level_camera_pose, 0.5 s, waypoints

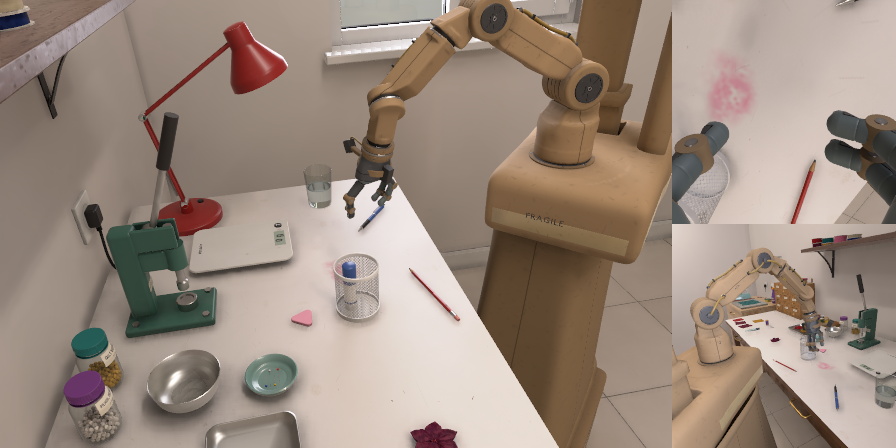R 31 506 904, -17 97 15, 77 4 64, 55, tips 0 -40 119, 10 29 111, -10 30 111. Camera 631, -3 51 86, 100 6 0
R508627476483597515577504564055t500500500i500500500m500500500

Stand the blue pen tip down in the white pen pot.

R513632500497600507599502512031t500515489i500491498m500491499
